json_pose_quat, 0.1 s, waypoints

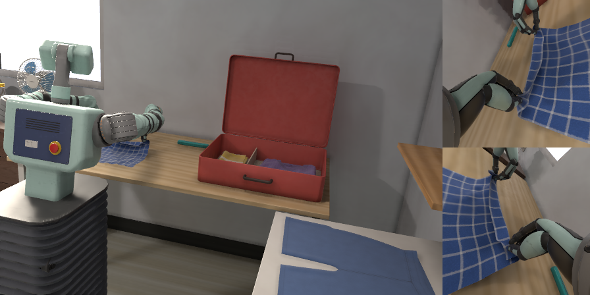R 723 -40 74, 0 0 -100, 74 68 0, 0, tips 14 37 102, 18 48 105, 3 48 104. L 719 178 74, 0 0 -100, -74 67 0, 0, tips 11 -40 102, 18 -46 105, 4 -44 103. Base. Camera -1209 -915 748, 93 22 -31, 25 -96 8
{"right": {"position": [0.723, -0.040, 0.074], "rotation": [0.002, -0.403, -0.915, 0.002], "gripper": 0.000, "thumb": [0.014, 0.037, 0.102], "index": [0.018, 0.048, 0.105], "middle": [0.003, 0.048, 0.104]}, "left": {"position": [0.719, 0.178, 0.074], "rotation": [0.001, 0.407, -0.914, -0.001], "gripper": 0.000, "thumb": [0.011, -0.040, 0.102], "index": [0.018, -0.046, 0.105], "middle": [0.004, -0.044, 0.103]}, "base": [0.000, 0.000, 0.000]}

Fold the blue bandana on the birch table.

{"right": {"position": [0.693, -0.042, 0.099], "rotation": [0.002, -0.402, -0.916, 0.002], "thumb": [0.016, 0.058, 0.091], "index": [0.017, 0.030, 0.096], "middle": [0.004, 0.041, 0.101]}, "left": {"position": [0.694, 0.177, 0.099], "thumb": [0.016, -0.060, 0.090], "index": [0.016, -0.029, 0.096], "middle": [0.004, -0.038, 0.100]}, "base": [0.000, 0.001, 0.000]}
